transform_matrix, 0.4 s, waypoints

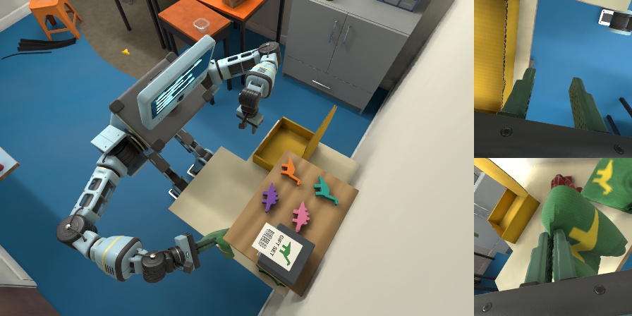R 603 -300 980, 38 83 -42, 70 -55 -46, 4. L 407 198 901, 0 0 -100, -100 0 0, 40. Base. Camera 801 -372 1936, -30 35 -89, 80 60 -3
right matrix: 0.609 0.696 0.381 0.603 0.114 -0.552 0.826 -0.300 0.785 -0.460 -0.415 0.980; gripper: 0.004
left matrix: 0.001 -1.000 -0.001 0.407 -1.000 -0.001 -0.004 0.198 0.004 0.001 -1.000 0.901; gripper: 0.040
base: 0.000 0.000 0.000

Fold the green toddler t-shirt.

right matrix: 0.680 0.562 0.471 0.627 -0.072 -0.588 0.805 -0.305 0.730 -0.582 -0.360 0.979; gripper: 0.000
left matrix: 0.001 -1.000 -0.001 0.407 -1.000 -0.001 -0.004 0.198 0.004 0.001 -1.000 0.902
